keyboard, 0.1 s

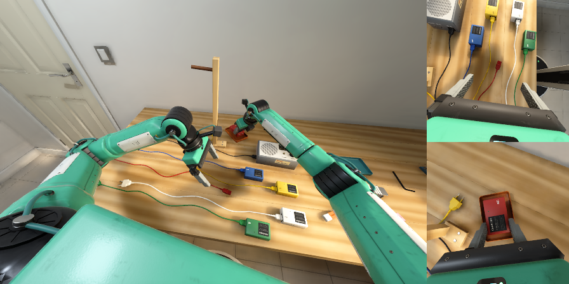R 148 522 614, -21 90 38, 88 1 48, 49. L -9 426 292, 43 90 -11, -25 0 -97, 110. Camera 571, 0 71 71, 100 0 0

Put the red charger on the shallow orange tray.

R> f5 x12
